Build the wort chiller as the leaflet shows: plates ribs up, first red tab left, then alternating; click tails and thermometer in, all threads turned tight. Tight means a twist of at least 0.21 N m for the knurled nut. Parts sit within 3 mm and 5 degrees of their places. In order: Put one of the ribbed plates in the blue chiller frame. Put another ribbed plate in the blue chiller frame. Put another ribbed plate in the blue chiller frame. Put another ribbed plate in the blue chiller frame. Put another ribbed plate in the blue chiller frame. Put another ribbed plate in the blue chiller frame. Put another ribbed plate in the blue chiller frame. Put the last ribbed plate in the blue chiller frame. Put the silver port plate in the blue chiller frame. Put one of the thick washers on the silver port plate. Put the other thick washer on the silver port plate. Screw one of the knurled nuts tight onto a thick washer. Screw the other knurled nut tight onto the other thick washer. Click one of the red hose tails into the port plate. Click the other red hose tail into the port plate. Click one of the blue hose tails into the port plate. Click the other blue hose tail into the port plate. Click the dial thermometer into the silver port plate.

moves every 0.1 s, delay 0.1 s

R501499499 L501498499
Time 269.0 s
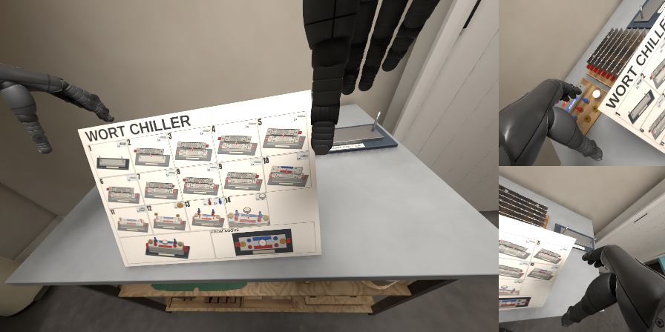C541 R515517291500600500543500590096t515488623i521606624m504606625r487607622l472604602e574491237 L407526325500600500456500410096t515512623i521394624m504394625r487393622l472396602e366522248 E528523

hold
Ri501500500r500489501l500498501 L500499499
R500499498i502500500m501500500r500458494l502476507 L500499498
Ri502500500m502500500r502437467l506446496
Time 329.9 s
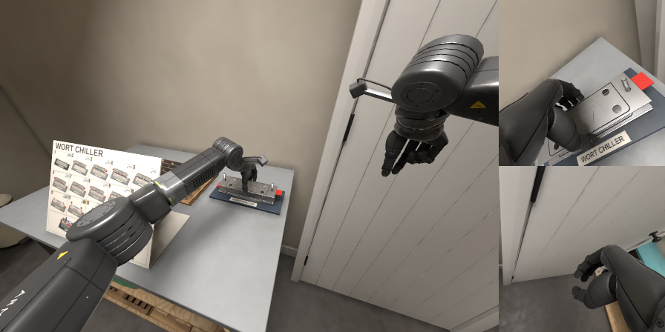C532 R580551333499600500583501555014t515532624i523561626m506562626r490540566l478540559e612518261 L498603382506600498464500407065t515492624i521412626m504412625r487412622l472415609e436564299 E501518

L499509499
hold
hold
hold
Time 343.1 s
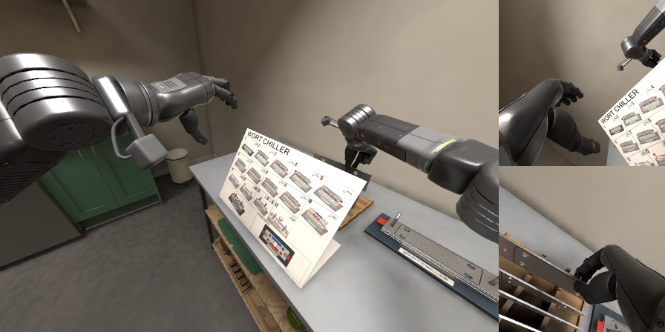C532 R591578382500600500583500555000t515540623i524553625m506553624r490542557l478542551e586535290 L481524338525567569439567457084t515503624i521404626m504404625r487403622l472403606e388548279 E501518

R494443496500499500500
R480449490500496499500
R464456484500493499500
R454465479500491500500
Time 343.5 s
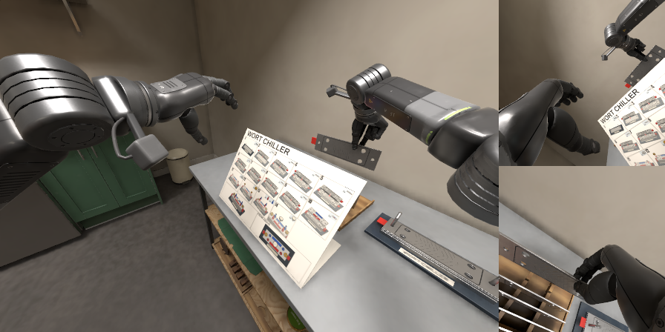C532 R588556381500600500582500557000t515540623i524553625m506553625r490543556l478542551e579526289 L481524338525567569439567457084t515503624i521404626m504404625r487403622l472403606e388548279 E501518

R451468478501491501500
R450469478500491500500e493479490
R448469478500491500500e486478493
R449469478500491500500
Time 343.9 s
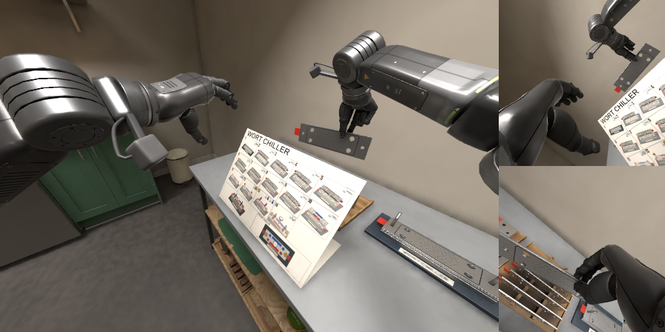C532 R569543373500600500574500567000t515540623i524553625m506553625r490543556l478542551e579517285 L481524338525567569439567457084t515503624i521404626m504404625r487403622l472403606e388548279 E501518

R449469478500491501500
R450469478500491501500
R452471479500491500500
R461476482500492500500
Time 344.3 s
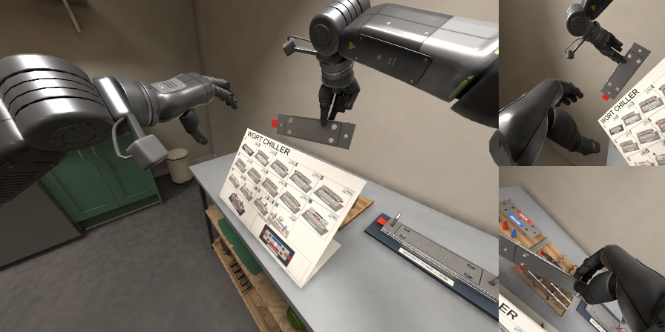C532 R548531365500600500566500576000t515540623i524553625m506553625r490543556l478542551e573509282 L481524338525567569439567457084t515503624i521404626m504404625r487403622l472403606e388548279 E501518

R473483487499495500500
R487490493500498501500
R496496497500499501500
hold
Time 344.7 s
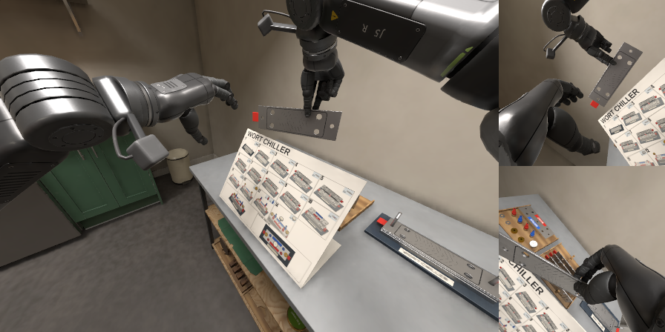C532 R536524360501600500559500581000t515540623i524553625m506553625r490543556l478542551e566505281 L481524338526567569439567457084t515503624i521404626m504404625r487403622l472403606e389548279 E501518

hold
hold
Rt506540475i494477488
hold
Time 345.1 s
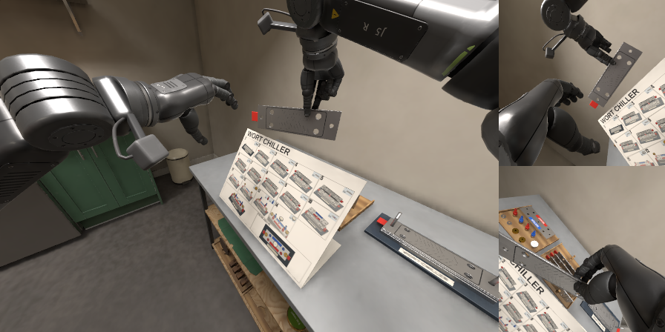C532 R536524360500600500559500581000t515540623i524553625m506553625r490543556l478542551e566505281 L481524338526567569439567457084t515503624i521404626m504404625r487403622l472403606e388548279 E501518

R502499499
hold
hold
hold
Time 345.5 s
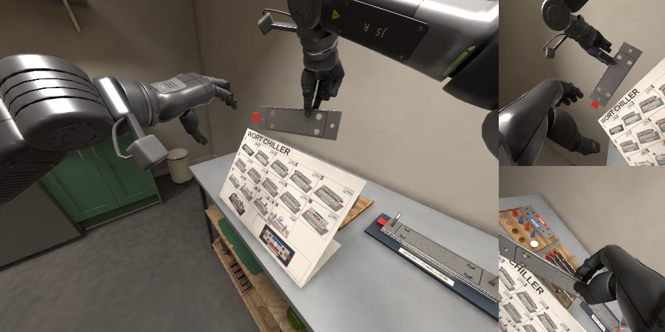C532 R536524360500600500559500581000t515540623i523553625m506553625r490543556l478542551e567506281 L481524338526567569439567457084t515503624i521404626m504404625r487403622l472403606e388548279 E501518

R501498498 B500500499
B497497490
B492493474
B487487456
B482484442
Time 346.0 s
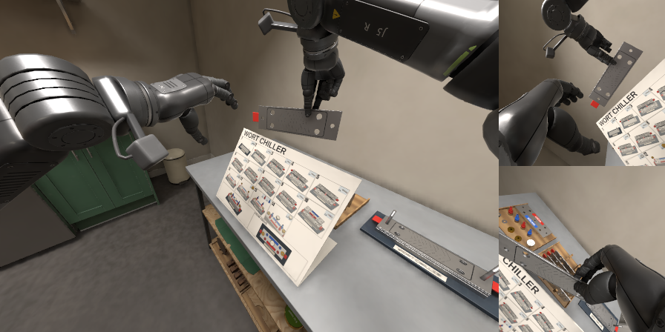C532 R536524359501600500559500581000t515540623i523553625m506553625r490543556l478542551e568505280 L481524338526567569440567457084t515503624i521404626m504404625r487403622l472403606e389548278 E501518

B479481434
B479481433
B481482438
B485486450
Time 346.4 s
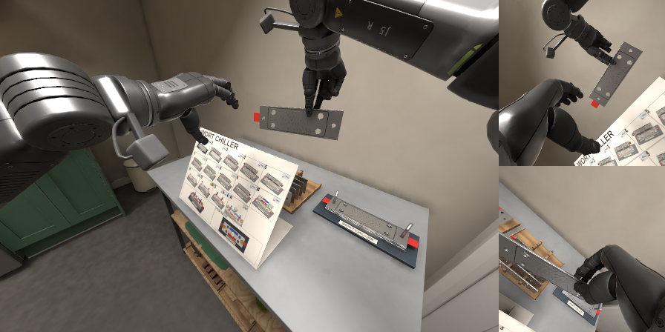C532 R536524359500600500559500581000t515540623i523553625m506553625r490543556l478542551e567505281 L481524338525567569439567457084t515503624i521404626m504404625r487403622l472403606e388548279 E501518

B490491466
B495496483
B497496486
B496491475
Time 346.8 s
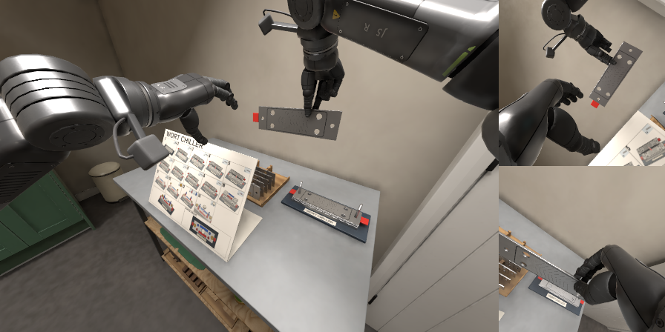C531 R536524360500600500559500581000t515540623i523553625m506553625r490543556l478542551e566506282 L481524338525567569439567457084t515503624i521404626m504404625r487403622l472403606e387548279 E501518

B492484456
B489479442
B486476433
B486476432
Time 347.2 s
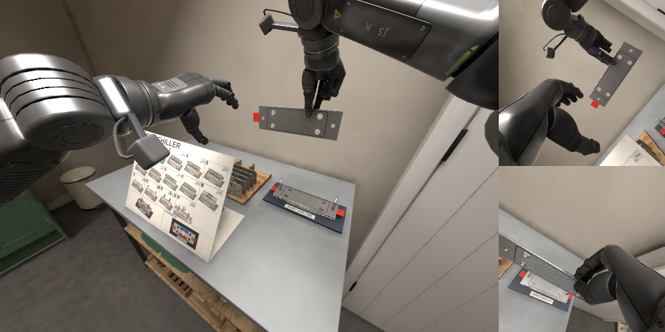C532 R537524359501600500559500581000t515540623i523553625m506553625r490543556l478542551e569505280 L482524338526567569440567457084t515503624i521404626m504404625r487403622l472403606e390548279 E501518

Rt505540476i494476487m498481488 B487478438
B490483450
B494488465
B497495484
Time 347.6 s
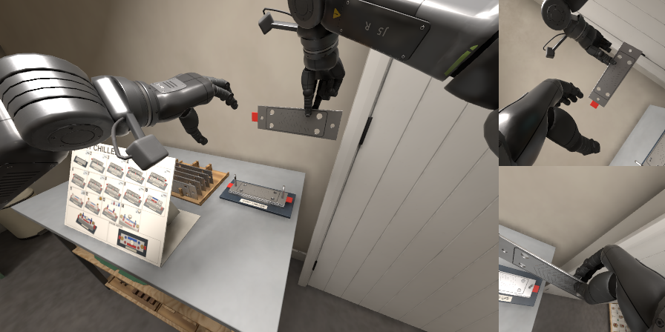C532 R536524360500600500559500581000t515540623i524552625m507553625r490543556l478542551e566505281 L481524338525567569439567457084t515503624i521404626m504404625r487403622l472403606e387548279 E501518

hold
hold
hold
hold
